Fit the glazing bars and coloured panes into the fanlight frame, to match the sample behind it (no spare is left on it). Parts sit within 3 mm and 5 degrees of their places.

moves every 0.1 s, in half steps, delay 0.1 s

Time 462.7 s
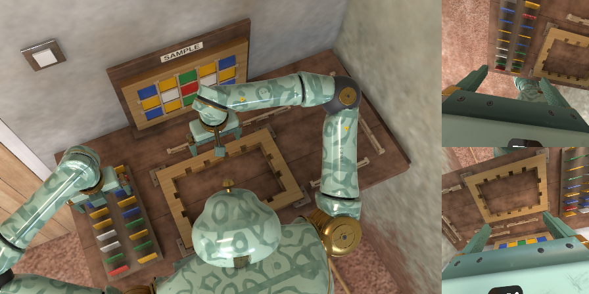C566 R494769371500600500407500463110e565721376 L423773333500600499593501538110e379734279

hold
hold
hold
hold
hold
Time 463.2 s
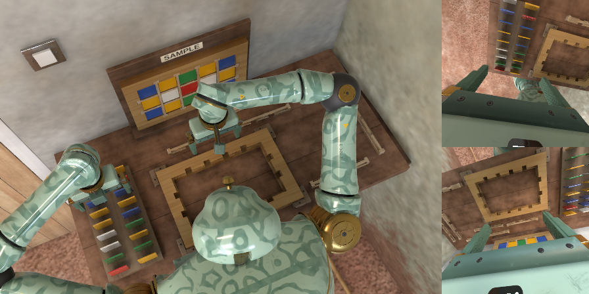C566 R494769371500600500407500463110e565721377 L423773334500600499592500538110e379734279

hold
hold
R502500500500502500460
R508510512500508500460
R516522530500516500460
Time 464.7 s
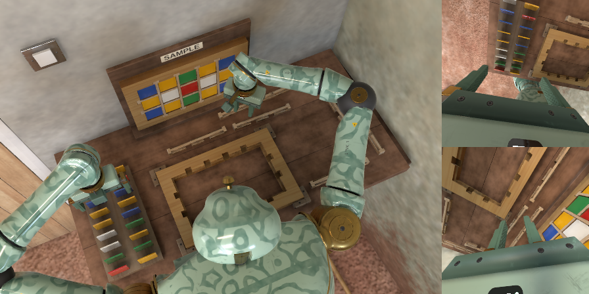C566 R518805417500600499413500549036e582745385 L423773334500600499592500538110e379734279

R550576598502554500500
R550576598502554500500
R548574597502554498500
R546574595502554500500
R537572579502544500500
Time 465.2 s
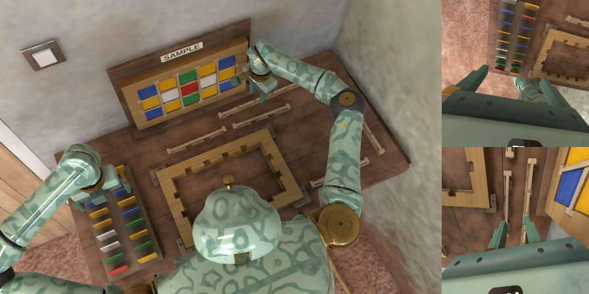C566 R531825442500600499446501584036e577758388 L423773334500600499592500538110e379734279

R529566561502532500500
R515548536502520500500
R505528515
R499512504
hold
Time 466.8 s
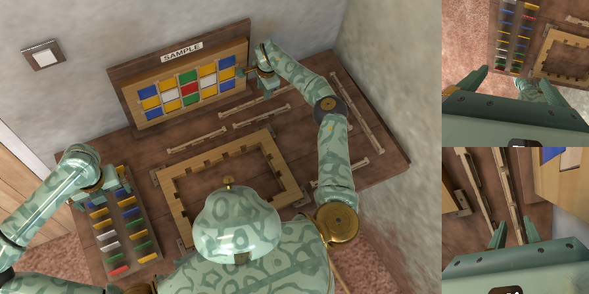C566 R535837450500600500460500592036e570766389 L423773334500600499592500538110e379734279

R504540499500502498500
R504542501
R500538498500500500500
R500524498
R500512498
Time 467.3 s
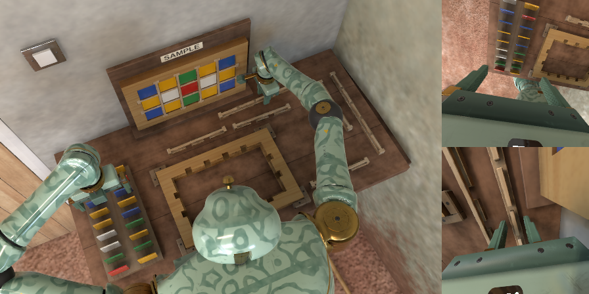C566 R536846450500600500460500592036e568771389 L423773334500600499592500538110e379734279

hold
hold
hold
R500498500500500500474
hold
R500500498
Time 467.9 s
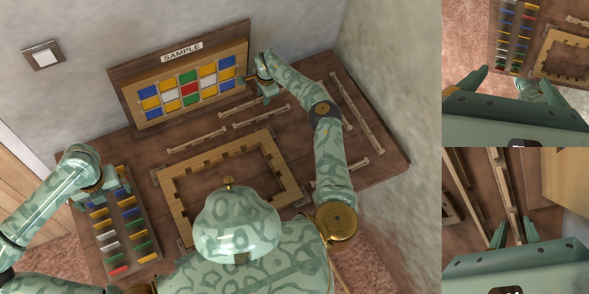C566 R536847450500600500460500592019e568772389 L423773334500600499592500538110e379734279

hold
hold
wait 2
R500488500
R500474500
R500454498
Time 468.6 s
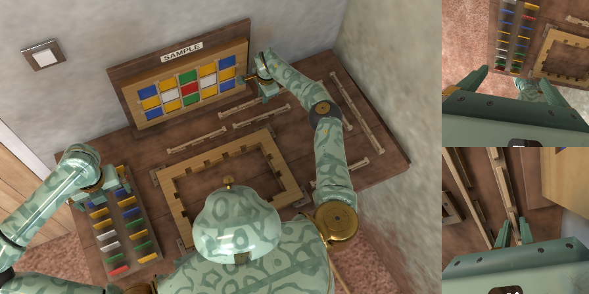C566 R536845450500600500460500592019e568771389 L423773334500600499592500538110e379734279

R500440490
R496442469
R494456440
R490476408
R485488383
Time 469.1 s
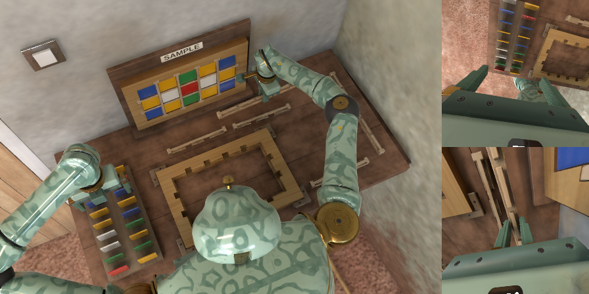C566 R534833439500600501460500592019e581762387 L423773334500600499592500538110e379734279

R479496369
R476498367498502500500
R470498367
R461498372
R450498376
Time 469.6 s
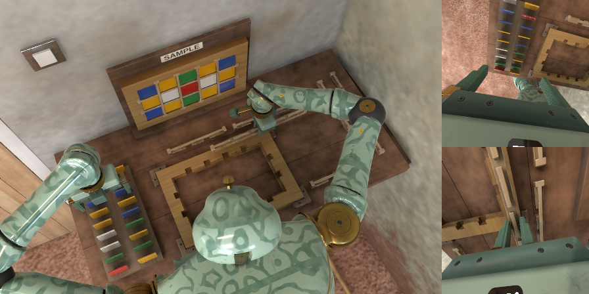C566 R527833406501600501461500592019e592760383 L423773334500600499592500538110e379734279

R440498382
R426498393
R413500405498502502500
R409502425
R415504446
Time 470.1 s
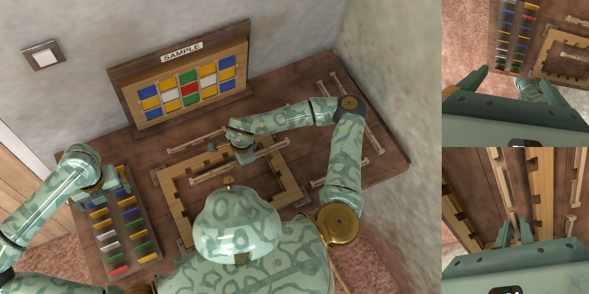C566 R507833381500600500462500593019e577762388 L423773334500600499592501538110e379734279

R441512468
R469518483
R489522494
R498520498
R500514500
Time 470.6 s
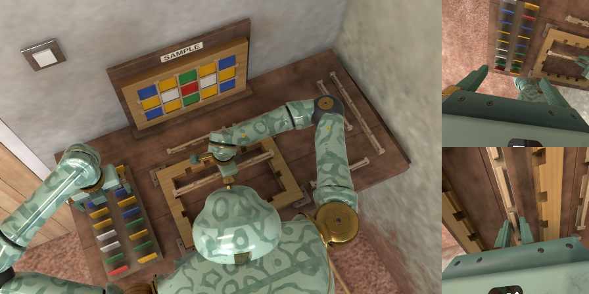C566 R499837376500600500462500593019e567766389 L423773334500600499592500538110e379734279

R500510500
hold
hold
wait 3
R500500498
R502504500
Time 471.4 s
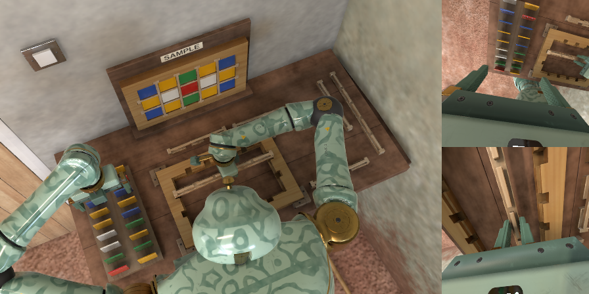C566 R499839376500600500462500593019e567767389 L423773334500600499592500538110e379734279

R502506500500502498500
R502508500
R502510498
R502510498
R500510500
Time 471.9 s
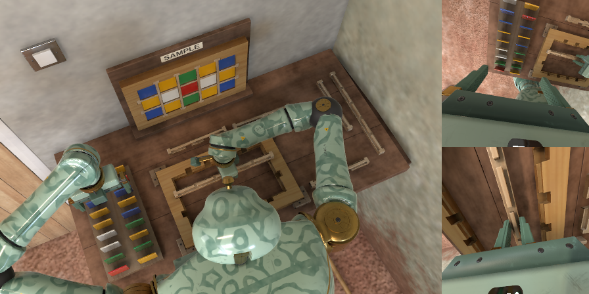C566 R499841376501600500463500593019e567768389 L423773334500600499592500538110e379734279

R500510500
R500510500
R500510498
R500510498
R500510498
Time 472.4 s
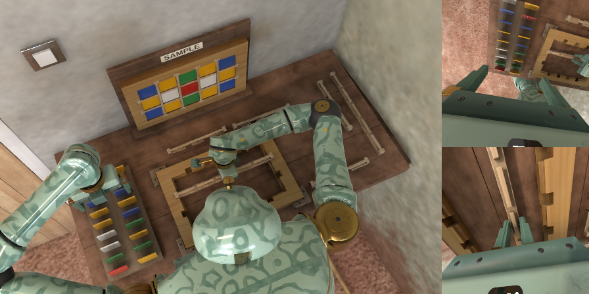C566 R499844376501600500463500593019e567770389 L423773334500600499592500538110e379734279

R500508500
R500508500
hold
hold
hold
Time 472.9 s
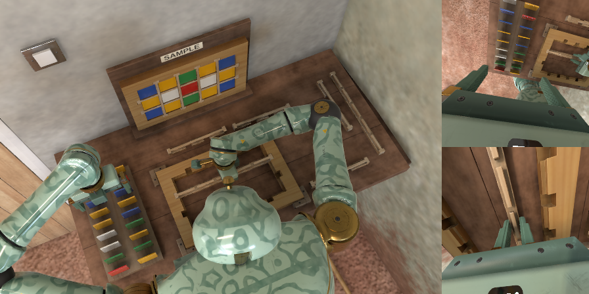C566 R499846376500600500463500593019e567771389 L423773334500600499592500538110e379734279

hold
hold
R502502500
hold
hold
R502502500500500500513
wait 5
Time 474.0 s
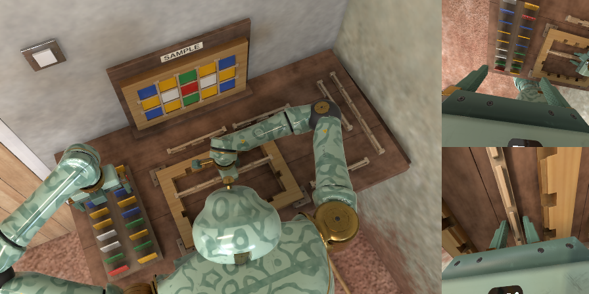C566 R499846377500600500463500593032e567771389 L423773334500600499592500538110e379734279

R500486498
R502472498
R509456504500504500500
R524446511500510500504
R554456527500522498500
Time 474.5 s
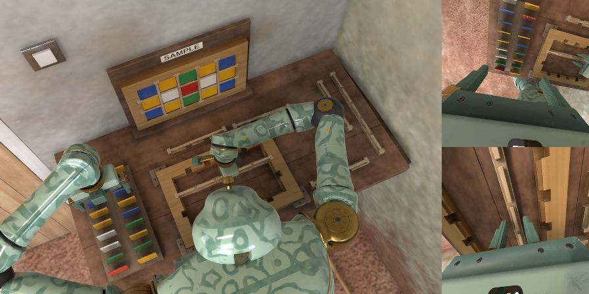C566 R501838378500600500466500594036e570766389 L423773334500600499592500538110e379734279

R582472541500532498500
R602486553500540500500
R613492557500542500500
R617496558500544500500
R615496558500546498500
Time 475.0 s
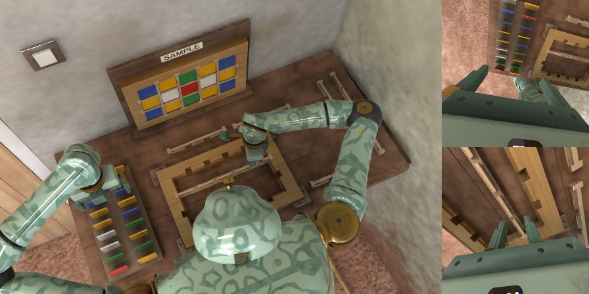C566 R527834390500600500499500600036e597764382 L423773334500600499592500538110e379734279

R617496558500546498500
R616496560500546498500
R616496560500546498500
R614496560500544498500
R614494560502544498500
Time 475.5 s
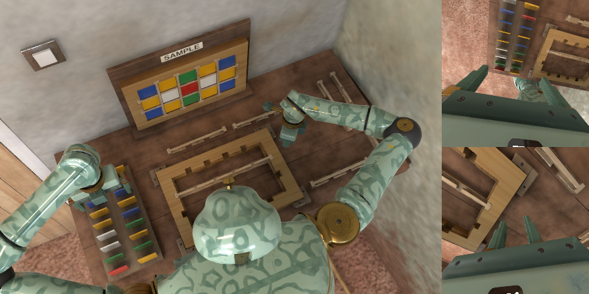C566 R557833405500600499539501592036e616764368 L423773334500600499592500538110e379734279

R614494560502546498500
R616496560500546500500
R616498560500546500500
R616496560500544498500
R616494560500544498500
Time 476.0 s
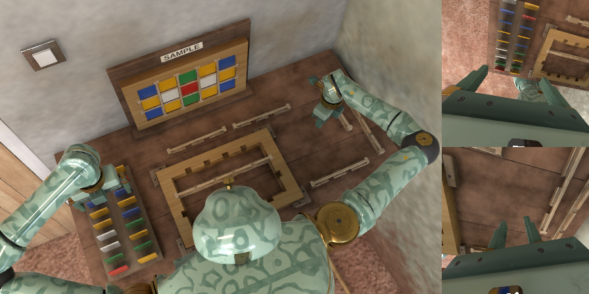C566 R584832419499600500570501571036e623764361 L423773334500600499592500538110e379734279

R614496560500544498500e498494502
R609500557502544498500e489494516
R590508549502536498500
R568518536500528498500
R536522522
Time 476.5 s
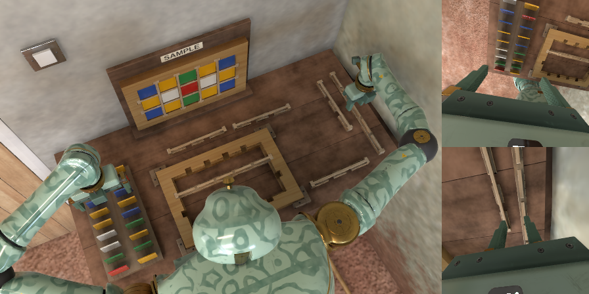C566 R613833433499600499592501540036e621764363 L423773334500600499592500538110e379734279

R514520511502506498500
hold
R500502500
hold
hold
R500500500
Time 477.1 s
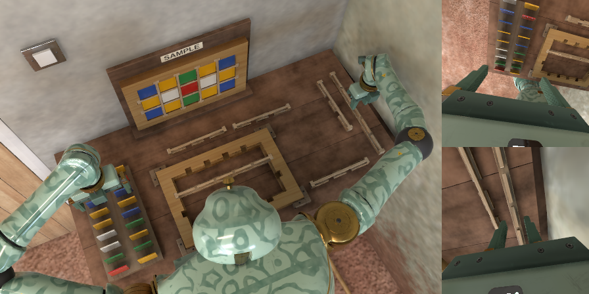C566 R615836434500600500593500537036e620765364 L423773334500600499592500538110e379734279

hold
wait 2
R500512498
R501528496498500500500
R501542494
R501546494
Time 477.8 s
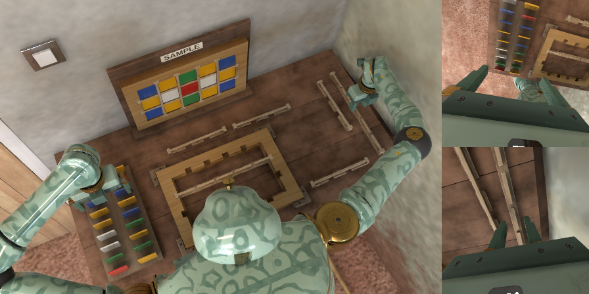C566 R615841434500600499593500537036e619767365 L423773334500600499592500538110e379734279

R501540496
R500526498500502500500
R500512500
hold
hold
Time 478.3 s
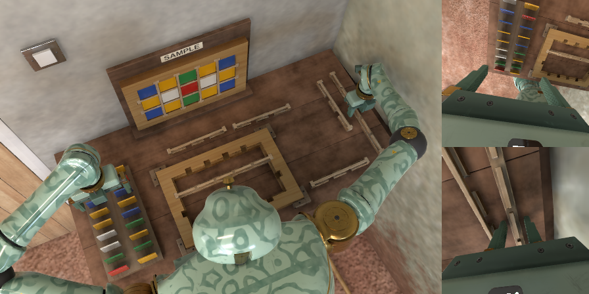C566 R615847434500600499593500537036e618769366 L423773334500600499592500538110e379734279

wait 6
R500500498500500500473
hold
hold
hold
hold
hold
R500488500
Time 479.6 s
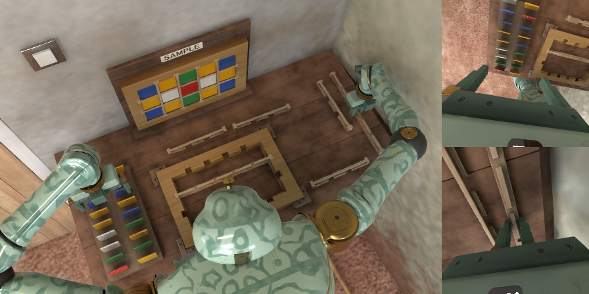C566 R615847433500600499593500537019e618769366 L423773334500600499592500538110e379734279

R500474500
R498454500
R493440494500496500500
R473442480500488500500
R450456465500478500500
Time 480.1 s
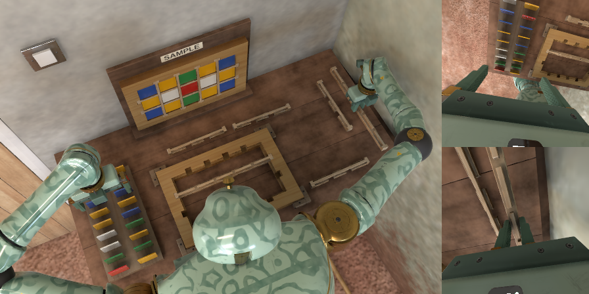C566 R613836432500600500592500540019e621765363 L423773334500600499592500538110e379734279

R423476448500468502500
R401488433500460502500
R391496425500454500500
R389498425498454500500
R387500422498454502500
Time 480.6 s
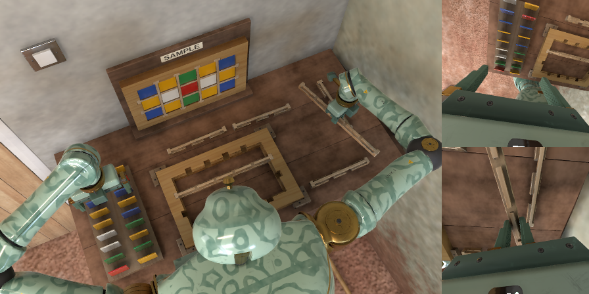C566 R588833416501600501572499569019e626764357 L423773334500600499592500538110e379734279

R387500422498454502500
R387498422498452502500e485494522
R387498422498452502500e472490535
R387498424500454502500
R387500424500454502500
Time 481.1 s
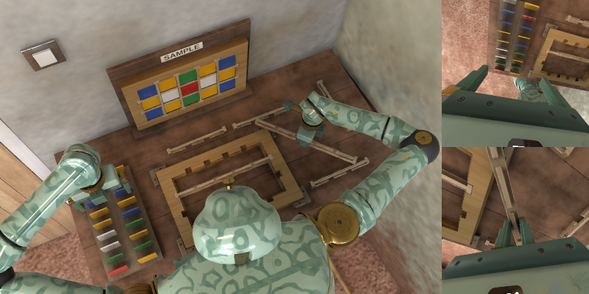C566 R562833399501600500542499591019e623764361 L423773334500600499592501538110e379734279

R387500422498452502500
R387500422498452502500
R387500422498454502500
R387500422498454502500
R387498422498452502500
